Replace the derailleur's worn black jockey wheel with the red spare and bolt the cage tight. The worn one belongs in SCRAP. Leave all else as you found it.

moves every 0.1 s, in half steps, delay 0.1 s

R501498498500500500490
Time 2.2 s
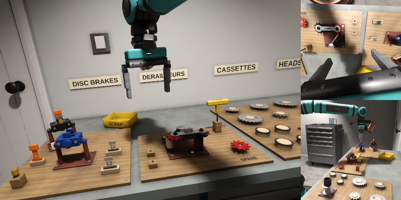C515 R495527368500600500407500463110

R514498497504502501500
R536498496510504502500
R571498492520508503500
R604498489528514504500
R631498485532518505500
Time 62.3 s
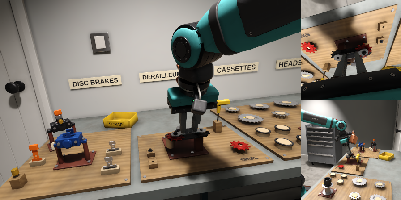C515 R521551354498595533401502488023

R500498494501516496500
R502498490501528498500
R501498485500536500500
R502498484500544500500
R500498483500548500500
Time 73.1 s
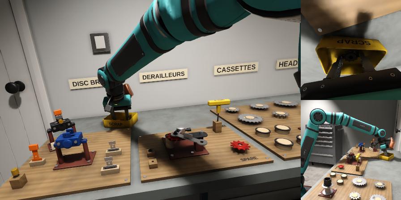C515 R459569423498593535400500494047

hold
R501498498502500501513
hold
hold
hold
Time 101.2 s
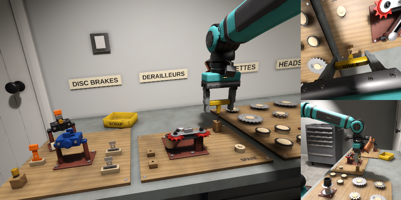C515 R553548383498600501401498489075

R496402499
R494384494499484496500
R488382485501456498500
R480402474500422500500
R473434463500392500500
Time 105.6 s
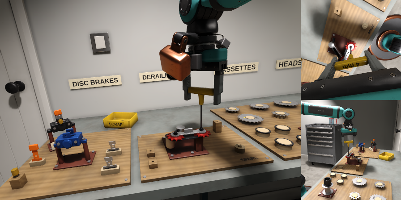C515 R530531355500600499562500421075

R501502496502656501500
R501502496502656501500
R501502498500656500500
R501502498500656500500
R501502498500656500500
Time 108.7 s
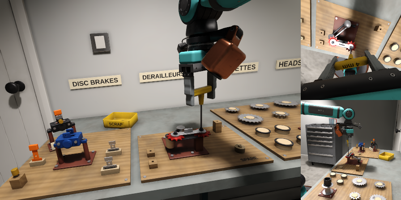C515 R530531355500600500582500558075

R501492498500410500500
R501496498500372500500
R501496498500354500500
R501496498500348500500
R501498498500346500500
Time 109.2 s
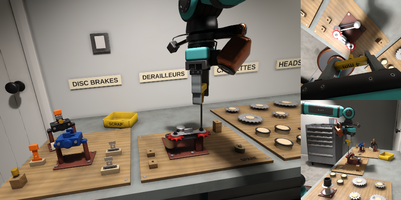C515 R530529355501600500531500595075

R501498498502344501500
R501498498502344501500
R499498497502344501500
R499498497500344500500
R501498498500344500500
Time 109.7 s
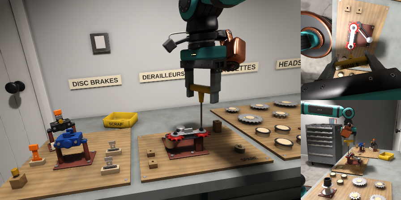C515 R530529355500600500444500583075

R501498496500344500500
R501496496500344500500
R501496496502344501500
R501496498500344500500
R501498498500344500500
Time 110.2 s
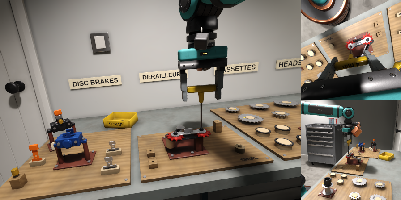C515 R530529355500600500400500495075

R501498498500344500500
R503498499499344502500
R503498499499344502500
R503498499499344502500
R501498498500344500500
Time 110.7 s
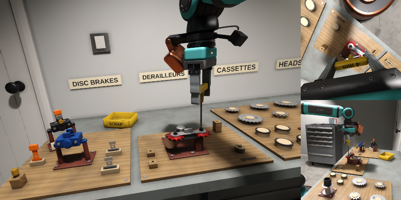C515 R530529355499600500461500408075

R501498498500344500500
R501498498500342500500
R501498498500342500500
R503498499500344500500
R503498499500352500500
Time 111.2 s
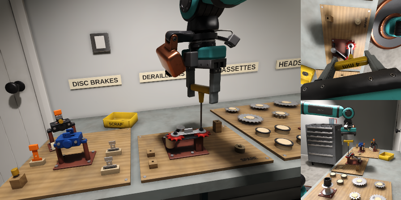C515 R530530355499600500559500419075

R501502498500390500500
R500506500500434500500
R501510498
R501512498500496500500
R501508498500542500500
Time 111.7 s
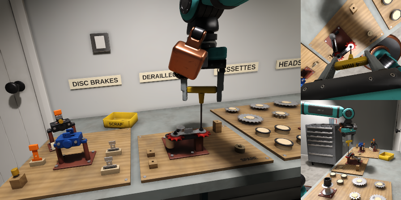C515 R530531355500600499594500465075

R501504498500588500500
R501502498500626500500
R501502498500646500500
R501502498500654500500
R501502498500658500500
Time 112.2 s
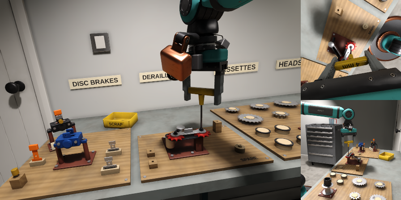C515 R530531355500600500556500417075

R501502498500658500500
R501502498500658500500
R499502497500658500500
R499502497501658498500
R499502497501658498500
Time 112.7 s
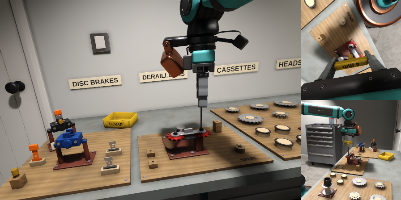C515 R530531355499600500458499409075

R501502498500658500500
R501502498502658501500
R501502498500658500500
R499502497501658498500
R501502498501658498500
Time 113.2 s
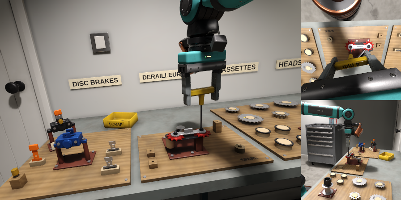C515 R530531355500600500401500488075

R501502498500658500500
R501502498500658500500
R501502498500658500500
R500502500500658500500
R500502500500658500500
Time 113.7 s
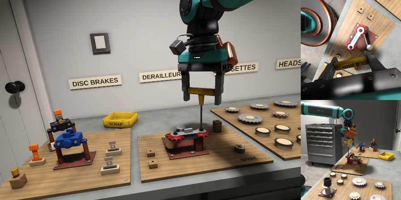C515 R530531355500600500438500579075

R500502500500658500500
R501502498500658500500
R501502498500658500500
R501502498500658500500
R501502498500650500500
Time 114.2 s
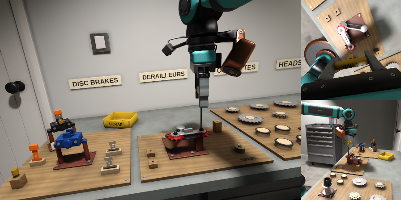C515 R530531355500600500535500593075

R501502498500612500500
R501502498500568500500
hold
hold
hold
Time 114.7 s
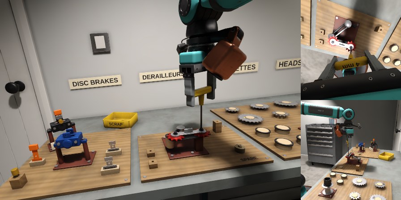C515 R530531355501600500581500559075

hold
R501496498
R501492498
R501488498
R501486498500492500500
R501488498500454500500
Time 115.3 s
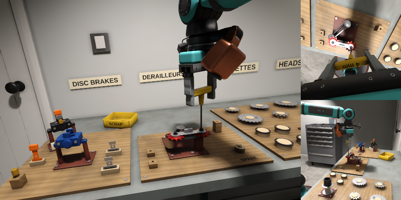C515 R530531355501600500582500557075

R501492498500410500500
R501494498500372500500
R501496498500354500500
R501496498500348500500
R501498498500346500500
